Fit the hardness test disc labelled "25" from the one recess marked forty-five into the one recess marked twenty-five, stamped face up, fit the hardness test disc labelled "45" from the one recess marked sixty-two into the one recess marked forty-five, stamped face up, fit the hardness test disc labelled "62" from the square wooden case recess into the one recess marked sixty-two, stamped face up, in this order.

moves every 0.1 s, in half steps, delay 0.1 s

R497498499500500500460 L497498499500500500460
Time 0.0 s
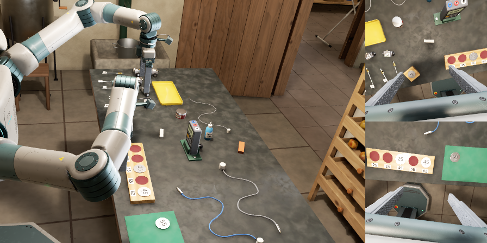C534 R473720507500600500519500402128e464667423 L483709617500600500519500402128e412656662

R502506511500500500460 L490502506500500500460
R510520529500500500460 L473510518500500500460
R521540555500498500469 L454522536500498500469
R530558582 L434532553
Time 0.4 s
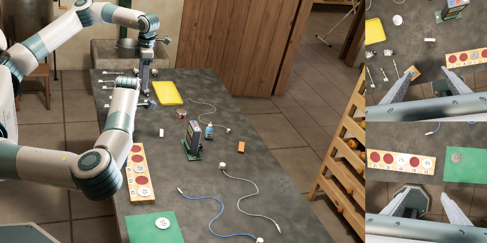C534 R474723510500600500519500402072e465668425 L480710619500600500519500402072e411656664

R536570597 L421540563
R538574605e542536600 L416542566500498500500
R539576602501498497500e537538599 L419546564
R538578601e533544599 L423548559500498500500
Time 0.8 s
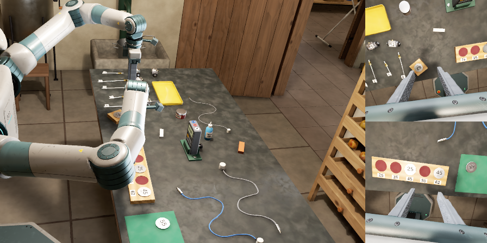C534 R481735527499600499520499402064e472673441 L467718630500600500521500402064e398662675

R535586591502498499500e526550589 L437550546
R530592580502498499500 L454548532501498502500
R523590556 L474538515
R514580531 L489524504
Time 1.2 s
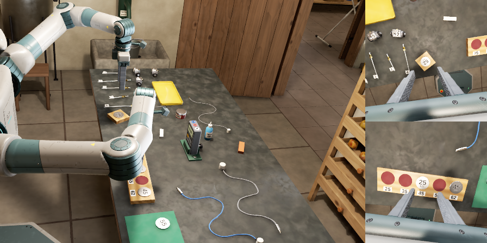C534 R487753545499600499521499402064e478684460 L456728638500600500522500402064e385671684

R505560513 L496512498
R502536503
R500516500
hold
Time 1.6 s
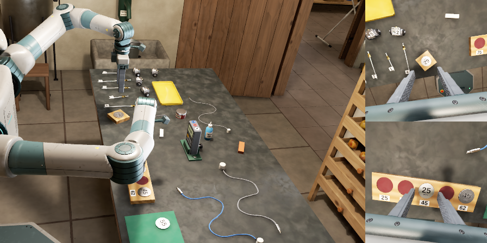C534 R488762547500600500522500402064e479689462 L455729638500600500522500402064e385672684

hold
hold
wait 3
R497498495 L496494498e501492497
L495494496
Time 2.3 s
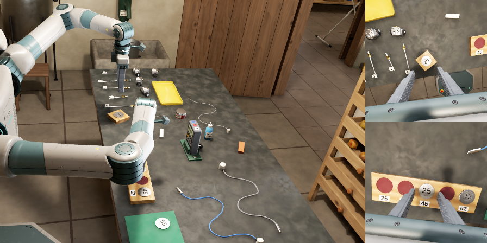C534 R488762547500600500522500402064e479689462 L455729638500600500522500402064e384671684

hold
L498498497
hold
hold
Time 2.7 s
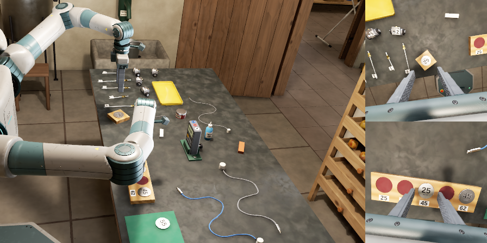C534 R488762546500600500521500402064e479689462 L455729638500600500522500402064e384671684

R500506500
R502516499
R502522499
R499520498
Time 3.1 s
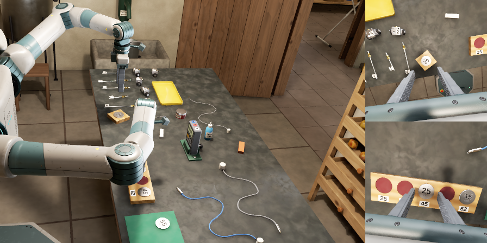C534 R488763546500600500522500402064e479690462 L455729638500600500522500402064e384671684

R499514498
R499508498
R499504498
hold
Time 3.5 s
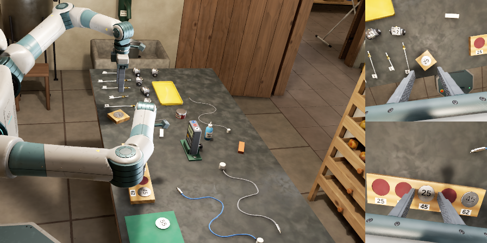C534 R489766546500600500522500402064e479692462 L455729638500600500522500402064e384671684

hold
hold
R497498499500498500478
hold
hold
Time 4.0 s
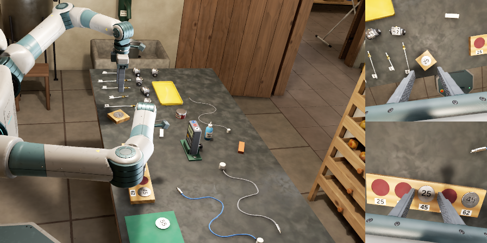C534 R488767546500600500522500402060e479692462 L455729638500600500522500402064e384671684

R498498497
hold
R498498497502502499492
R499498498
hold
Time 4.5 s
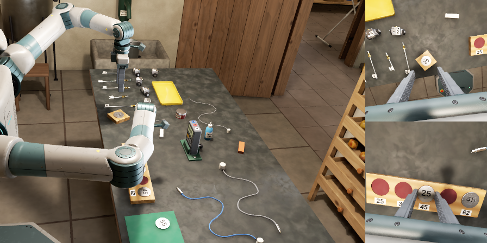C534 R488767546500600500522500402049e479692462 L455729638500600500522500402064e384671684

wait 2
R499488498
R498476504
R493460523
R487456549
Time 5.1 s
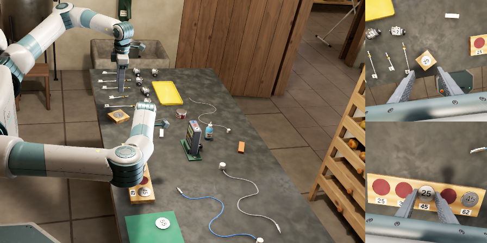C534 R489765547500600500522500402049e479691462 L455729638500600500522500402064e384671684

R480462581
R474478603
R473492613500498500500
R475502607e488500611
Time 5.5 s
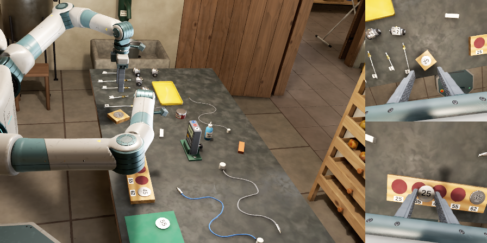C534 R485759562500600500522500402049e478688480 L455729638500600500522500402064e384671684

R479514587
R484522560
R490524531
R495518512
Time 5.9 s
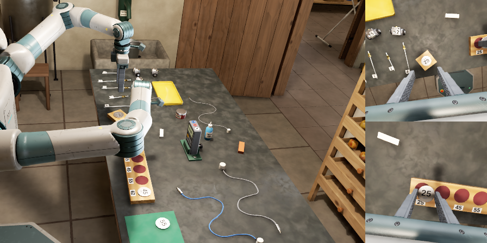C534 R482762577500600499522500403049e476689493 L455729638500600500522500402064e384670684

hold
hold
hold
R499502498
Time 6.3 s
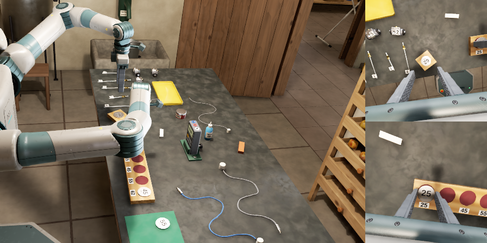C534 R481764578500600500522500403049e476690493 L455729638500600500522500402064e384670684

R499508498
R499512498
R499510498
R499508498
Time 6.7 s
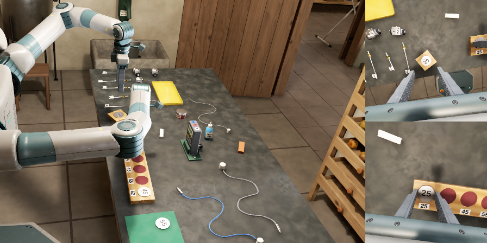C534 R481766578500600500522500403049e476691493 L455729638500600500522500402064e384670684

hold
hold
hold
R498500497500500500515
hold
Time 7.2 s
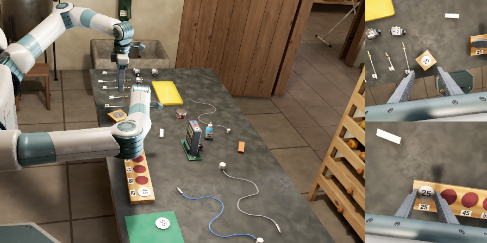C534 R481767578500600500522500403049e476692493 L455729638500600500522500402064e384670684

hold
hold
R499496498
R499486498
R499474494
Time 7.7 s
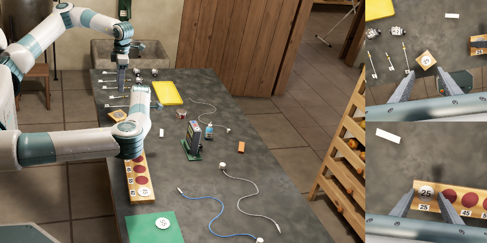C534 R481767578500600500522500403064e476692493 L455729638500600500522500402064e384670684

R501458478
R506446455
R515450422
R521466397
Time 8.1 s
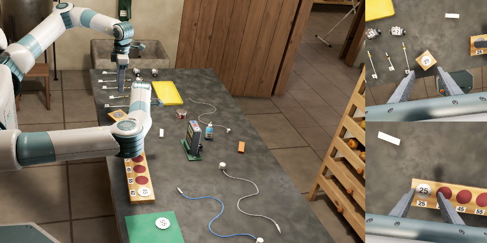C534 R482761575500600500522500403064e477688490 L455729638500600500522500402064e384670684

R525482381
R525490376
R524496375
R524498375
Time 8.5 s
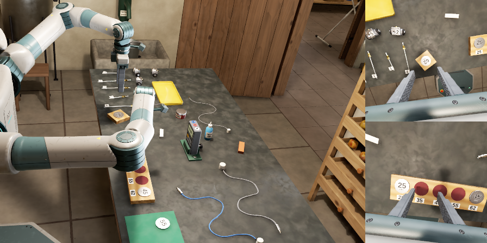C534 R487756555500600501522500403064e479686470 L455729638500600500522500402064e384670684

R524500375e487500391
R524500375
R523502380
R520508388
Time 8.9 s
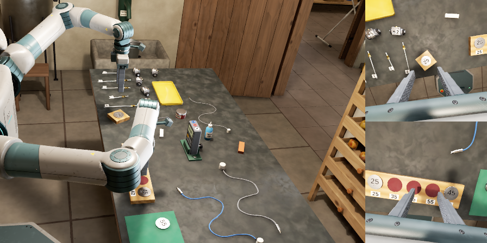C534 R492756533500600501522500403064e477686449 L455729638500600500522500402064e384671684

R516520409
R511528436
R505526465
R503516485
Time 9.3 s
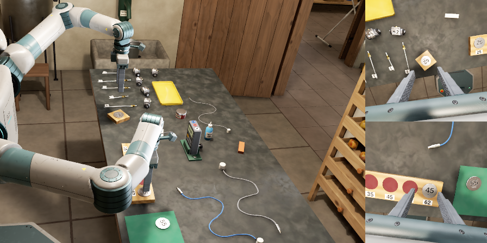C534 R495760515500600500522500403064e473690433 L455729638500600500522500402064e384671684

R500508496
hold
hold
hold
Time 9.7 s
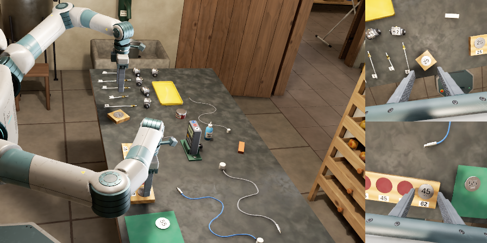C534 R496762515500600500522500403064e473690433 L455729638500600500522500402064e384671684

hold
hold
hold
R498498501
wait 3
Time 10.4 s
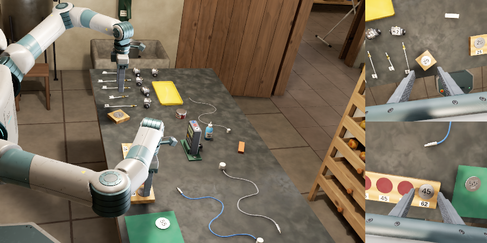C534 R496762515500600500522500403064e473690433 L455729638500600500522500402064e384671684

R498508497
R498516497
R498522497
R498520497
R498514497
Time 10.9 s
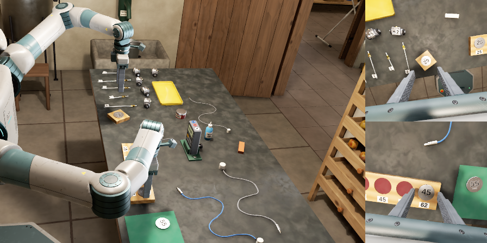C534 R496764515500600500522500403064e473692433 L455729638500600500522500402064e384671684

R499508498
R499504498
hold
hold
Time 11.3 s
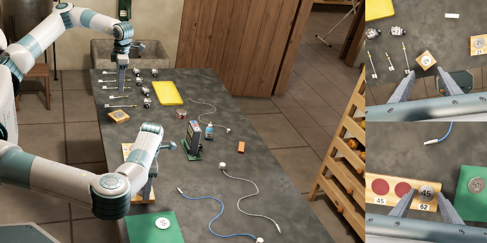C534 R496767515500600500522500403064e473693433 L455729638500600500522500402064e384671684

hold
R497498499500500500478
hold
hold
hold
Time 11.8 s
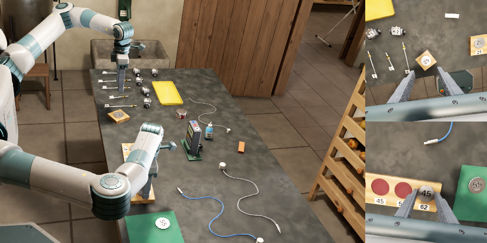C534 R496767515500600500522500403049e473693433 L455729638500600500522500402064e384671684

hold
R498498497500500500492
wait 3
R499488498
R498476504
R494460525e506472522
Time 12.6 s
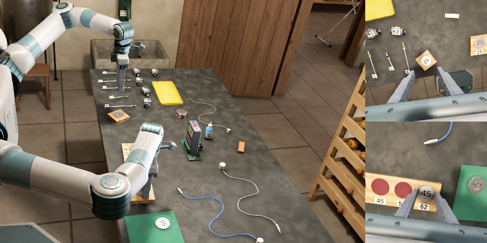C534 R496765515500600500522500403049e473692433 L455729638500600500522500402064e384671684

R488454551
R480462584
R476478605
R474492615
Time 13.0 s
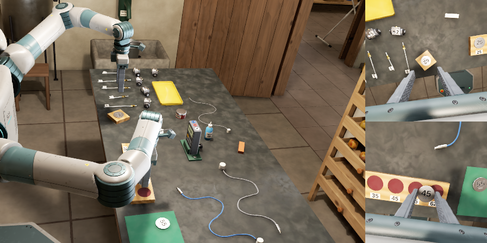C534 R493759525500600500522500403049e475688440 L455729638500600500522500402064e384671684

R474502610
R477514588
R483524561
R490524531
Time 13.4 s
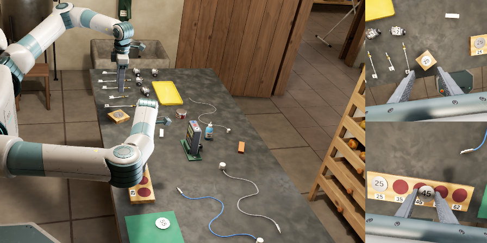C534 R489760544500600499522499403049e478688458 L455729638500600500522500402064e384671684

R495518512
hold
hold
hold
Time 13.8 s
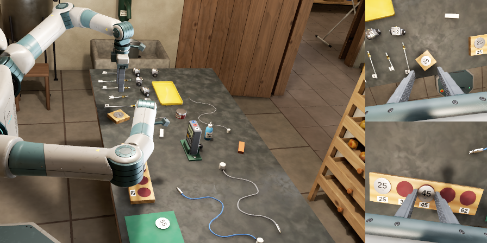C534 R488764547500600500522500403049e479691462 L455729638500600500522500402064e384671684

R498504497
R500508496
R500512496
R499510498
R499508498
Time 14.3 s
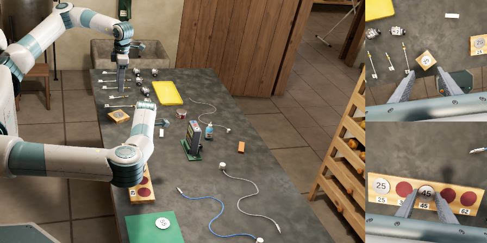C534 R488765546500600500522500403049e479692462 L455729638500600500522500402064e384671684

hold
R499502498
hold
hold
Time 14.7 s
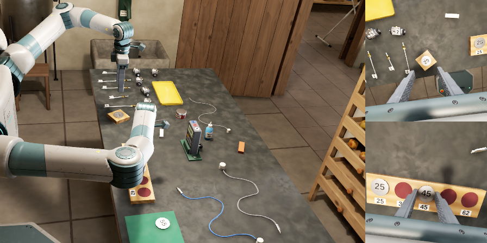C534 R489767546500600500522500403049e479693462 L455729638500600500522500402064e384671684

hold
R496498498500500500515 L498518497
L499542498
L497576499
R499498498 L497598499
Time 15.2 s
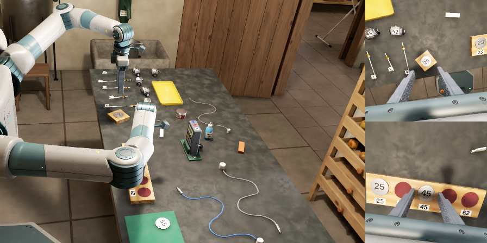C534 R488767546500600500522500403064e479693462 L455732638500600501522501402064e384672684

L497608499e507544508
R499496498 L499606498e507538505
R499488498 L498590497
R497474495e499484498 L498570497
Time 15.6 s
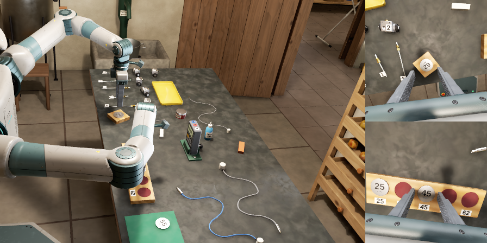C534 R488767546500600500522500403064e479693462 L455751639499600500522501402064e385679686

R494452485e496468486 L499542498499500498500
R488434468 L497524499
R479428440
R469434416 L498500497
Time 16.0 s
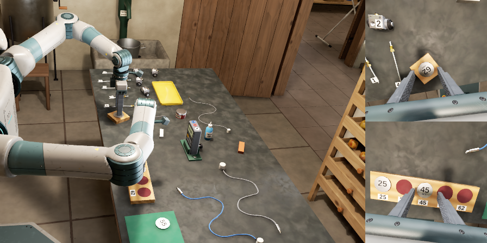C534 R488760544500600500522500403064e478688460 L455761639500600500522500402064e386683686

R463448397500500500500
R459460387
R457466384
R457470384e460488389
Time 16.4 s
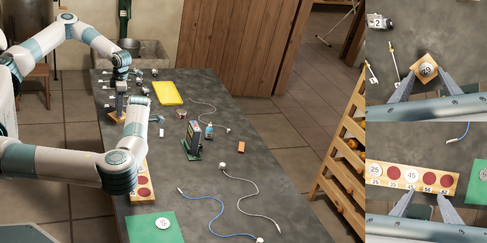C534 R481749525501600500522500403064e473682437 L455762638500600500522500402064e386683686

R456470382e453488388
R456470382e447490390
R456470382e442494393
R457470384e436496394
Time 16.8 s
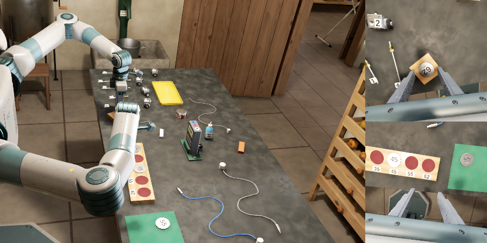C534 R475744507501600500522500403064e467680422 L455762638500600500522500402064e386683686

R457472384e429502395
R457472384e423504399
R457472386e418506404
R461472393
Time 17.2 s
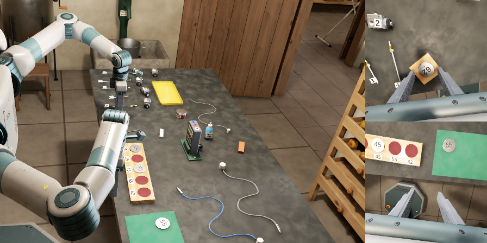C534 R468739486501600501522500403064e454680402 L455762638500600500522500402064e386683686

R465476409
R472482428
R482488453
R489492474
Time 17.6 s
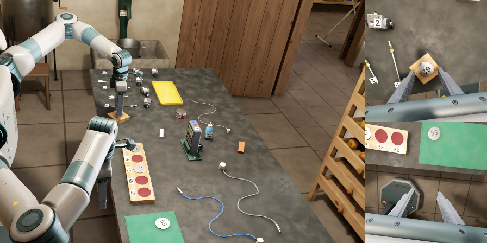C534 R461735468500600501522500403064e438682386 L455761638500600500522500402064e386683686

R496496489
hold
hold
hold
hold
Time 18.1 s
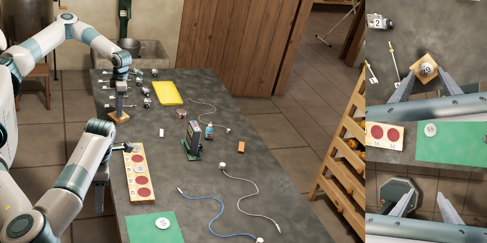C534 R461734465500600500522500403064e437682385 L455762638500600500522500402064e386683686

hold
L498500501
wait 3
L498508501
L498518501
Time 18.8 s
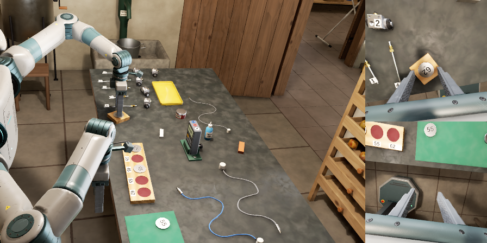C534 R461734466500600500522500403064e437682386 L455762638500600500522500402064e386684686

L498522501
L497520499
L497514499
L497510499
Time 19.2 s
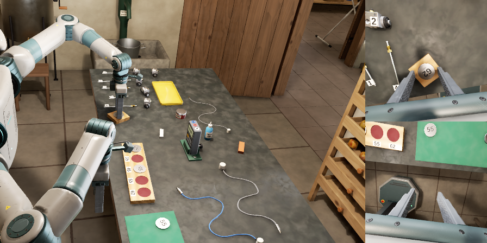C534 R461734466500600500522500403064e437682386 L455766639500600500522500402064e386685686

hold
hold
hold
L499498498500500500478
hold
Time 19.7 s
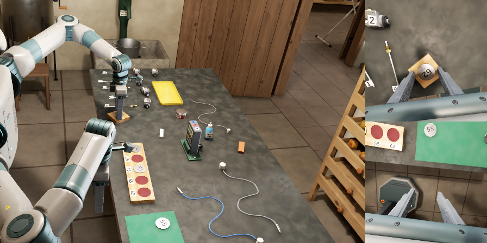C534 R461734466500600500522500403064e437682386 L455767639500600500522500402064e386686687

hold
L498498501
hold
L498498501500500500492
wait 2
L497488499
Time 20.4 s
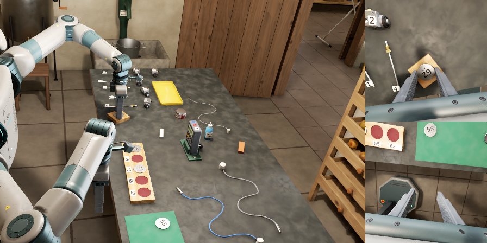C534 R461734466500600500522500403064e437682386 L455767639500600500522500402049e386686686

L498474497
L504452484
L509438464
L519440433e553462471
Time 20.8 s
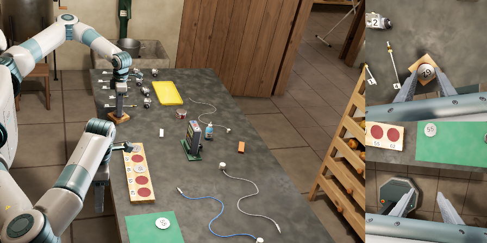C534 R461734466500600500522500403064e437682386 L456762637500600500522500402049e386684686

L528454405e575460458
L534474388e593466445
L537488381e600476437
L536494379e598482434
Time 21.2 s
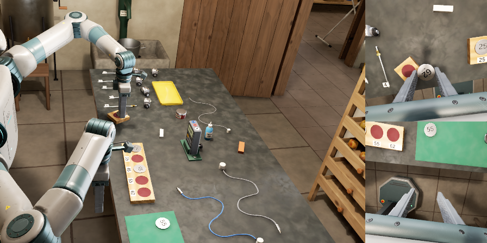C534 R461734465500600500522500403064e437682386 L462754618500600501522501402049e403677677

L533496379e595484428
L534498380e593486422
L536498379e590488417
L536498379e587492412
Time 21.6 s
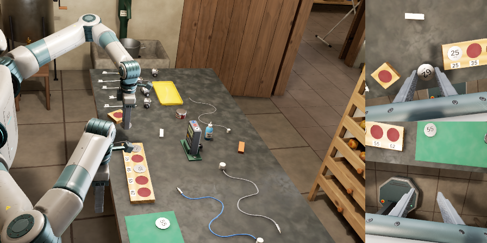C534 R461734465500600500522500403064e437682386 L468754599499600501522501402049e415674667

L536498379e583494408
L536498379e578496403
L536498379e573498399
L534498380e566500399
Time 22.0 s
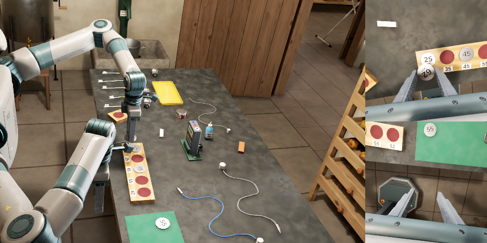C534 R461734465500600500522500403064e437682386 L476754577499600501522501402049e431672651

L534498380e561502395
L534498380e556504391
L535498382e551506389
L535498382
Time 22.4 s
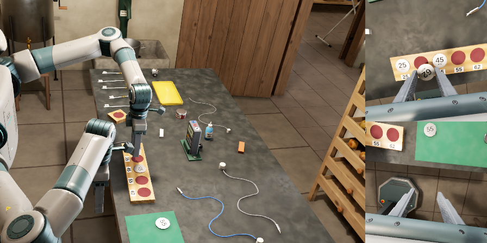C534 R461734465500600500522500403064e437682386 L483754552499600501522501402049e445672626

L535498382
L534498380
L535502382
L534510388
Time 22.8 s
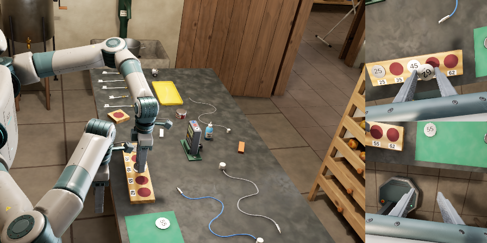C534 R461734465500600500522500403064e437682386 L490755530499600500522501402049e452675605

L531522398
L523536424
L513544455e509532444
L506536483e504520475
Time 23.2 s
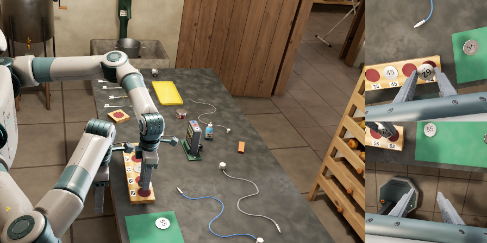C534 R461734465500600500522500403064e438682386 L495759516499600501522501402049e454679591

L500522496
L498510501
hold
hold
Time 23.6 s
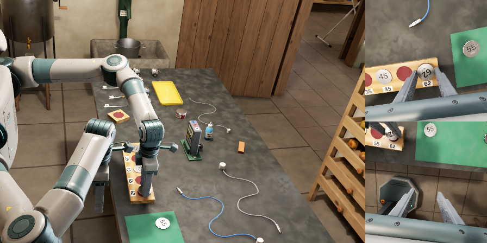C534 R461734465500600500522500403064e438682386 L496764514500600500522500402049e455681588

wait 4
L498496504
hold
L498496504
hold
